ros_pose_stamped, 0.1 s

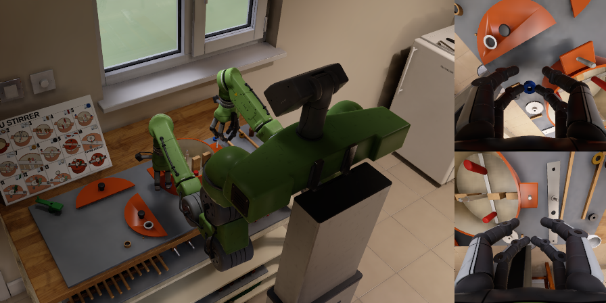R 552 -139 202, 0 0 -100, 0 -100 0, 34, tips 18 -25 147, 18 25 147, -18 8 146, -18 -8 146. L 507 157 141, 0 -1 -100, 87 -50 0, 37, tips 18 27 147, 18 -26 147, -18 -17 147, -18 16 147. Base. Camera -587 737 1367, 60 -47 -65, -57 -82 7
right_pose: {position: {x: 0.5521, y: -0.1393, z: 0.2025}, orientation: {x: 1.000, y: 0.000, z: 0.000, w: 0.001}}
right_gripper: {position: 0.0337}
right_thumb: {thumb_x: 0.0184, thumb_y: -0.0247, thumb_z: 0.1465}
right_index: {index_x: 0.0184, index_y: 0.0249, index_z: 0.1467}
right_middle: {middle_x: -0.0184, middle_y: 0.0080, middle_z: 0.1464}
right_ring: {ring_x: -0.0184, ring_y: -0.0078, ring_z: 0.1463}
left_pose: {position: {x: 0.5073, y: 0.1566, z: 0.1415}, orientation: {x: 0.866, y: 0.501, z: -0.002, w: 0.002}}
left_gripper: {position: 0.0369}
left_thumb: {thumb_x: 0.0185, thumb_y: 0.0265, thumb_z: 0.1469}
left_index: {index_x: 0.0184, index_y: -0.0264, index_z: 0.1467}
left_middle: {middle_x: -0.0184, middle_y: -0.0173, middle_z: 0.1470}
left_ring: {ring_x: -0.0184, ring_y: 0.0157, ring_z: 0.1470}
base: {forward: 0.0000, left: 0.0000, turn_left: 0.000}

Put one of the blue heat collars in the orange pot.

right_pose: {position: {x: 0.5529, y: -0.1391, z: 0.2023}, orientation: {x: 1.000, y: 0.001, z: -0.001, w: 0.001}}
right_gripper: {position: 0.0335}
right_thumb: {thumb_x: 0.0184, thumb_y: -0.0249, thumb_z: 0.1466}
right_index: {index_x: 0.0184, index_y: 0.0247, index_z: 0.1467}
right_middle: {middle_x: -0.0184, middle_y: 0.0086, middle_z: 0.1464}
right_ring: {ring_x: -0.0184, ring_y: -0.0078, ring_z: 0.1462}
left_pose: {position: {x: 0.5570, y: 0.1659, z: 0.1734}, orientation: {x: 0.865, y: 0.501, z: 0.000, w: 0.002}}
left_gripper: {position: 0.0367}
left_thumb: {thumb_x: 0.0185, thumb_y: 0.0264, thumb_z: 0.1472}
left_index: {index_x: 0.0184, index_y: -0.0264, index_z: 0.1466}
left_middle: {middle_x: -0.0184, middle_y: -0.0028, middle_z: 0.1413}
left_ring: {ring_x: -0.0184, ring_y: 0.0000, ring_z: 0.1406}
base: {forward: 0.0001, left: 0.0000, turn_left: 0.000}
